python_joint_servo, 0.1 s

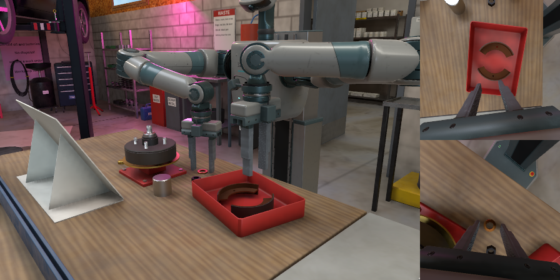R joints 95 6 -104 118 -93 76 -96, 410 61 18, 0 0 -100, -48 88 0, 58. L joints 108 70 -102 120 -82 91 -35, 490 400 137, 0 0 -100, -99 -10 0, 47. Torso joints 642. Camera 1043 963 437, -57 -77 -28, -80 60 -2
right.servo_j([1.650, 0.107, -1.823, 2.068, -1.621, 1.323, -1.679])
right.gripper.move(0.058)
left.servo_j([1.880, 1.220, -1.774, 2.086, -1.439, 1.594, -0.611])
left.gripper.move(0.047)
torso.move(0.642)

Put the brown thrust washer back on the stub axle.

right.servo_j([1.641, 0.106, -1.832, 2.067, -1.636, 1.319, -1.675])
